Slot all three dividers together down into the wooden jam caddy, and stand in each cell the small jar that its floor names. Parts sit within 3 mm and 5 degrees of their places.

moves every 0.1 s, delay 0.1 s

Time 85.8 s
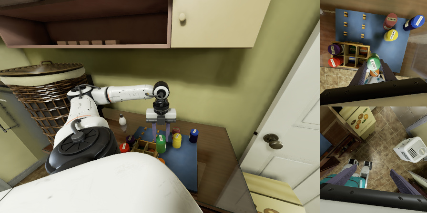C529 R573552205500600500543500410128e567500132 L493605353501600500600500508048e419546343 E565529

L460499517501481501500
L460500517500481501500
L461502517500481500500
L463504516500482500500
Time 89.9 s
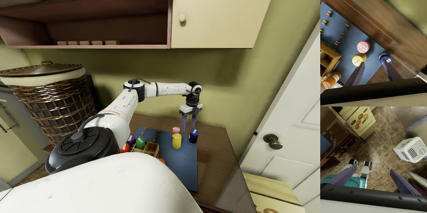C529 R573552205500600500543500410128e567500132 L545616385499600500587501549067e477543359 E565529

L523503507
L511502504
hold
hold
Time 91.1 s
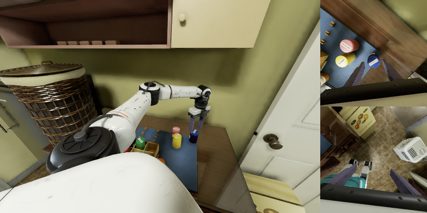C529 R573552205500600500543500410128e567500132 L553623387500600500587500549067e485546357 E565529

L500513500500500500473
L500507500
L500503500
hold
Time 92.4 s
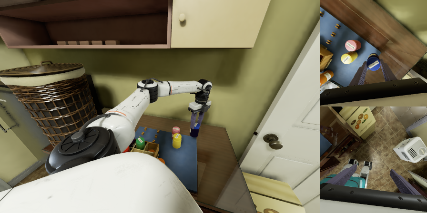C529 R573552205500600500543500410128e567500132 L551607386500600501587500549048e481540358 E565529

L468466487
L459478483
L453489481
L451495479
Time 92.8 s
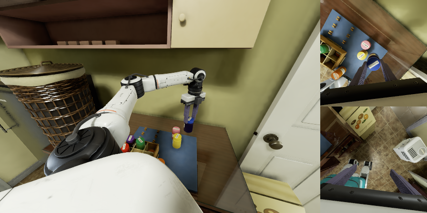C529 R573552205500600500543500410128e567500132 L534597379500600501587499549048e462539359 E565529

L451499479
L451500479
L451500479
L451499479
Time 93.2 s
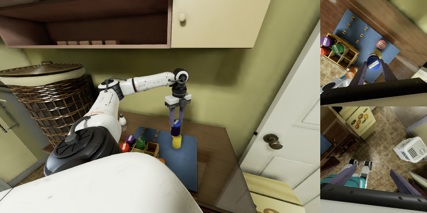C529 R573552205500600500543500410128e567500132 L511597369500600501587499549048e441543355 E565529

L451499479
L451500479e457514476
L451500480e457515473
L451500479499500500500e458510468
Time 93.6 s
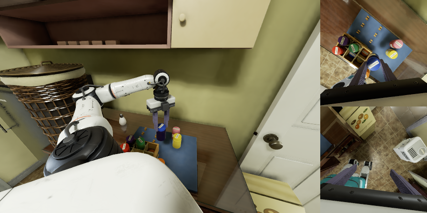C529 R573552205500600500543500410128e567500132 L492597361500600501587499549048e421549344 E565529

L450500479e457499462
L451500479e458491457
L454501481e460482453
L459504483e468477452
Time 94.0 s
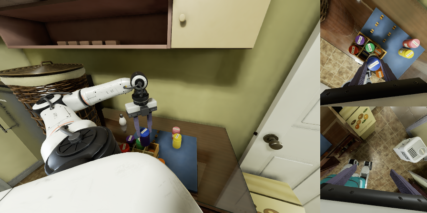C529 R573552205500600500543500410128e567500132 L471597352501600501587499549048e403546325 E565529

L471514488
L483524493
L493525498
L498520500
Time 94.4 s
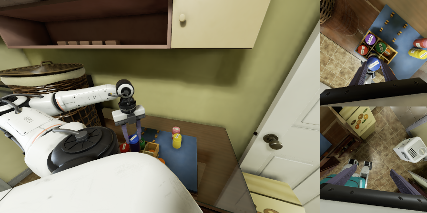C529 R573552205500600500543500410128e567500132 L463606349500600500587500549048e396543313 E565529

L500511499
L500503499
hold
hold
L500505500
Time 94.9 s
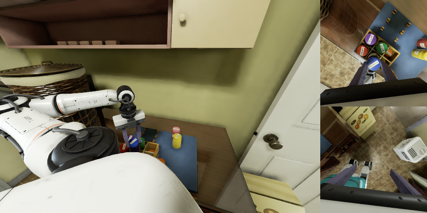C529 R573552205500600500543500410128e567500132 L463609349500600500587500549048e396542313 E565529

L500513500
L500521500
L500524500e502503503
L500521500e500504502
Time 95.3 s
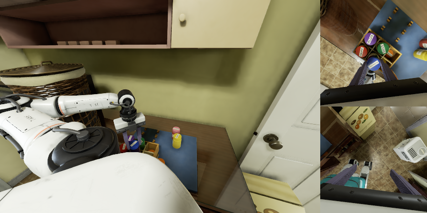C529 R573552205500600500543500410128e567500132 L463618349500600500587500549048e396542314 E565529

L500516500e501503502
L500511500
L500509500500500500519
hold
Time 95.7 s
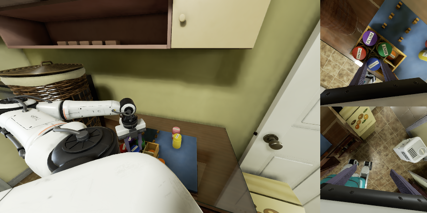C529 R573552205500600500543500410128e567500132 L463624349500600500587500549048e397543315 E565529

hold
hold
hold
hold
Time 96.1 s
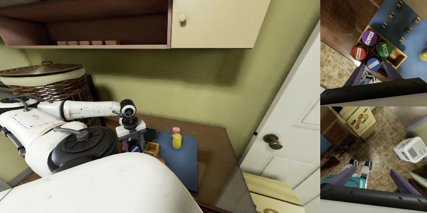C529 R573552205500600500543500410128e567500132 L463625349500600500587500549067e397543315 E565529

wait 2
L500492500
L502483499
L507479495
L515480492
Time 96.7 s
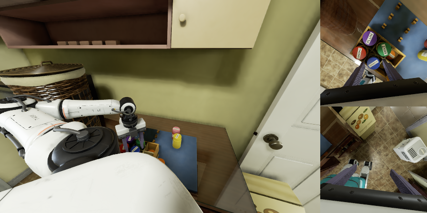C529 R573552205500600500543500410128e567500132 L463620349500600501587499550067e397543315 E565529

L526487487e511503521
L535495481e518504531
L540499478e525503538
L542500478e533502542
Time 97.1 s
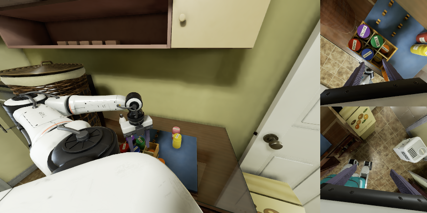C529 R573552205500600500543500410128e567500132 L476615342500600501587500549067e404543327 E565529

L542502479e537502542
L538503480e538502537
L528504484
L518505490
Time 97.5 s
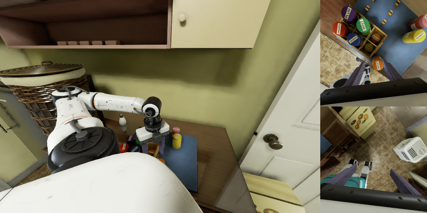C529 R573552205500600500543500410128e567500132 L492616333500600501587500549067e420544343 E565529

L509503495
hold
hold
hold
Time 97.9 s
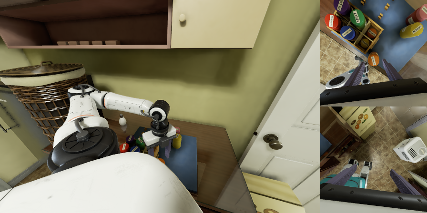C529 R573552205500600500543500410128e567500132 L496617331500600500587500549067e422544345 E565529

L500506501
L500512500
L500516500
L500517500
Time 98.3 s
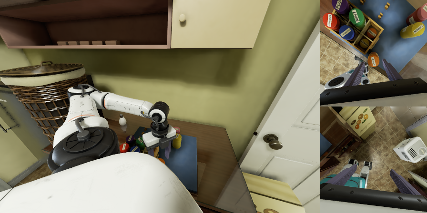C529 R573552205500600500543500410128e567500132 L496620331500600500587500549067e423544346 E565529

L500515500
L500512500500500500473
L500507500
L500503500
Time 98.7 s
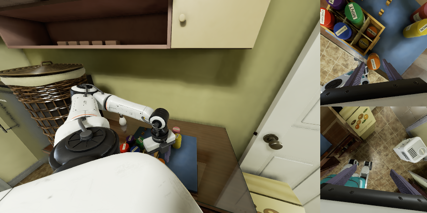C529 R573552205500600500543500410128e567500132 L496627332500600500587500550067e424544347 E565529

hold
hold
hold
hold
L500492500
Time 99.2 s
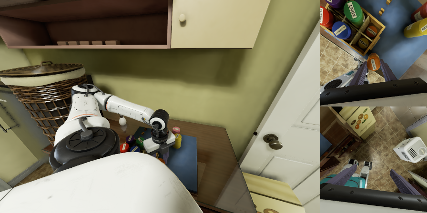C529 R573552205500600500543500410128e567500132 L496627332500600500587500549049e424544347 E565529

L499481501
L499468503
L498459506
L494463514e489504493
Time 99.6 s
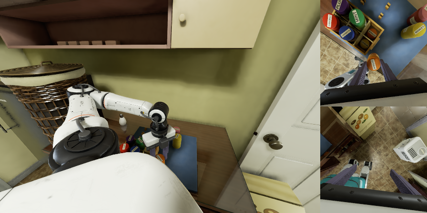C529 R573552205500600500543500410128e567500132 L495612334500600500587500549049e421544345 E565529

L490473523e486505489
L485486533e483503487
L482495540e484501486
L480500542e486500488
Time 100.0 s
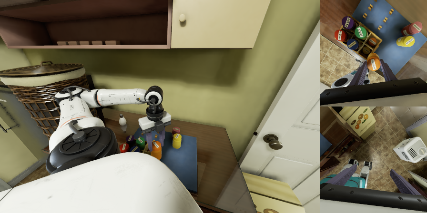C529 R573552205500600500543500410128e567500132 L489608346500600500587500549049e414545339 E565529

L482501540e490501490
L487503530
L492504519
L496502509
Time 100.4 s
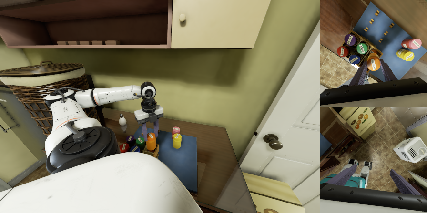C529 R573552205500600500543500410128e567500132 L483609359500600500587500549049e412545336 E565529

hold
hold
hold
hold
L500506499
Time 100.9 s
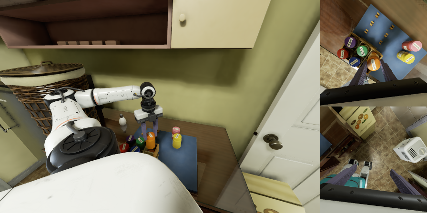C529 R573552205500600500543500410128e567500132 L483609360500600500587500550049e411545336 E565529

L500514499
L500520499
L500524499
L500522500
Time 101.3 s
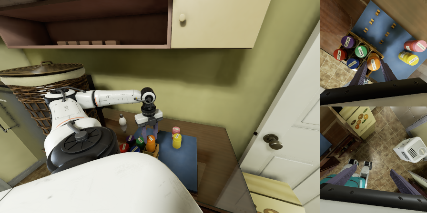C529 R573552205500600500543500410128e567500132 L483618360500600500587500550049e412544336 E565529

L500517500
L501511500
L500508500500500500519
hold
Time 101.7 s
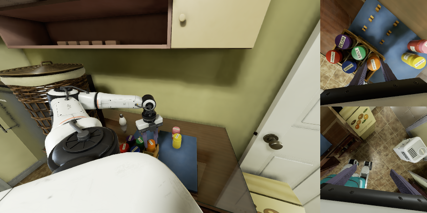C529 R573552205500600500543500410128e567500132 L483625360500600500587500549049e412544337 E565529

hold
hold
hold
hold
L500491500e499504499
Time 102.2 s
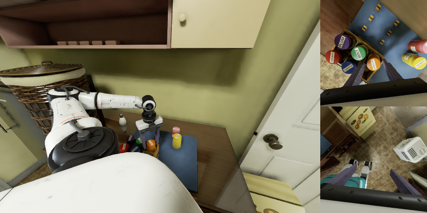C529 R573552205500600500543500410128e567500132 L483625360500600500587500549068e412544337 E565529

L502481501e499505499
L510477504
L521480507
L534488513
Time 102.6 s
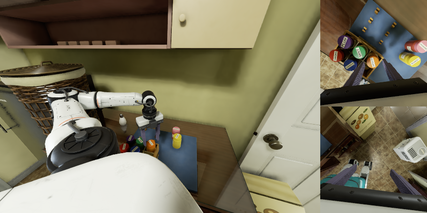C529 R573552205500600500543500410128e567500132 L487616362500600500587500550068e415545340 E565529

L544496517
L548500518
L549501519
L548502519
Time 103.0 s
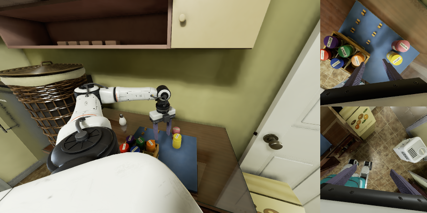C529 R573552205500600500543500410128e567500132 L504615369500600500587501549068e434545352 E565529

L545503517
L534504514
L522504509
L511503505
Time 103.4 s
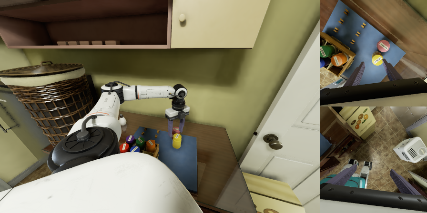C529 R573552205500600500543500410128e567500132 L521616375499600500587501550068e450546358 E565529

hold
hold
hold
hold
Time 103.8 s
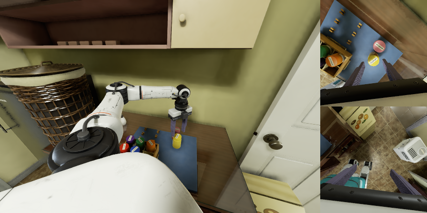C529 R573552205500600500543500410128e567500132 L523617376500600500587500549068e451546358 E565529

L500505500
L500511500
L500516500
L500518500
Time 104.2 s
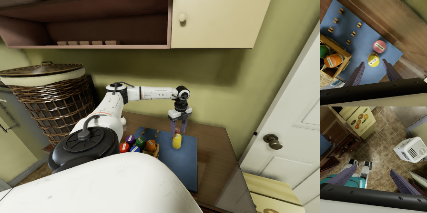C529 R573552205500600500543500410128e567500132 L523620376500600500587500549068e451546358 E565529

L500516500
L500512500500500500473
L499507500
L500503500
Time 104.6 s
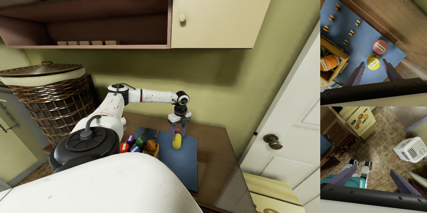C529 R573552205500600500543500410128e567500132 L523626376500600500587500549068e451547358 E565529

hold
hold
hold
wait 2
L500490500
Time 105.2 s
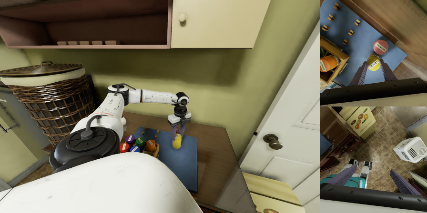C529 R573552205500600500543500410128e567500132 L523627376500600500587500549049e451547358 E565529

L500478500
L500461499
L497450497
L489448492
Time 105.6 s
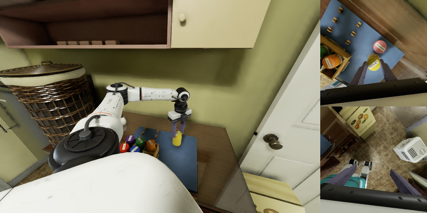C529 R573552205500600500543500410128e567500132 L523615376500600500587500550049e450545357 E565529

L480454486
L469467478
L461479473
L457490470e457503483
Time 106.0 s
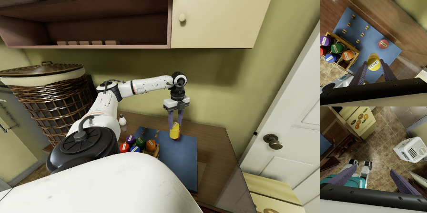C529 R573552205500600500543500410128e567500132 L512598368500600501587500549049e437544354 E565529

Re500502500 L456496469e457507479
L455499469e457509474
L456500469e459510472
L458501469
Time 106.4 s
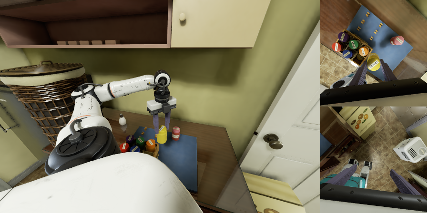C529 R573552205500600500543500410128e567500132 L494597355501600501587499550049e419547342 E565529

L462504472e463503467
L472514480e471496470
L483525489e480498478
L493527495
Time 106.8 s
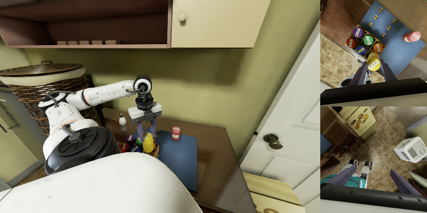C529 R573552205500600500543500410128e567500132 L480602345500600501587499549049e406548330 E565529

L498522498
L500511500
hold
L500498500
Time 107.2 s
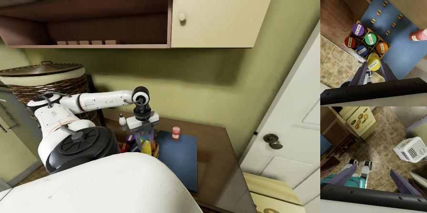C529 R573552205500600500543500410128e567500132 L478609344500600500587500549049e405547329 E565529

hold
L500499500
L500505500
L500513500
L500520499
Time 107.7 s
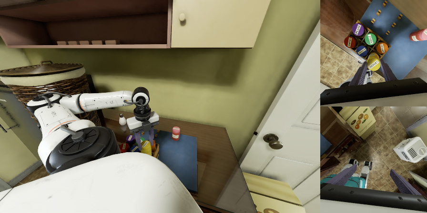C529 R573552205500600500543500410128e567500132 L478611345500600500587500549049e405546329 E565529

L500524499
L500521500
Re501500500 L500516500e501502501
L500511500
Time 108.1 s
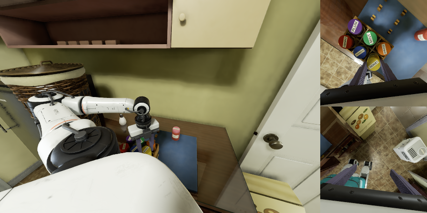C529 R573552205500600500543500410128e567500132 L478621344500600500587500550049e405546329 E565529

L501508500500500500519
hold
L500500499
hold
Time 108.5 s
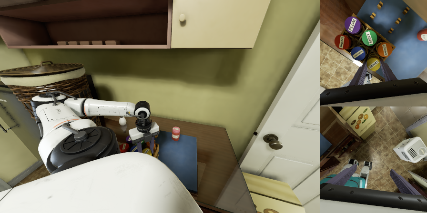C529 R573552205500600500543500410128e567501132 L478624345500600500587500550068e406546330 E565529

hold
hold
L500492500
L500483500
L500472500
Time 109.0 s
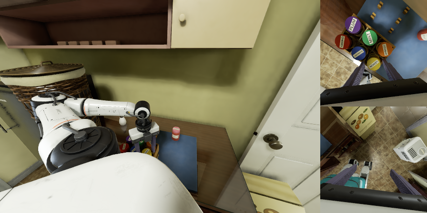C529 R573552205500600500543500410128e567501132 L478621344500600500587500550068e405546329 E565529

L500464500500500500540e498505498
L500461500500500500540
L500462500500500500540
L500471500500500500540
